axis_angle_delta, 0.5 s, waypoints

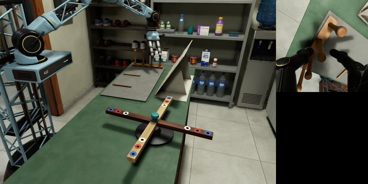R 652 616 123, 1 -6 -100, 40 -91 6, 41, tips 0 -34 176, 30 125 157, 0 30 178, -30 124 157. Base. Camera 883 -958 574, -19 87 -45, 98 21 0

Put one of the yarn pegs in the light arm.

position: 0.0 0.0 -1.4; rotation: 0.60 -0.79 -0.12 0.2; gripper: 1.1; thumb: 0.0 1.5 -0.2; index: 0.0 -0.2 0.2; middle: 0.0 -1.8 -0.3; ring: 0.0 -0.2 0.1
base: 0.0 0.0 0.0
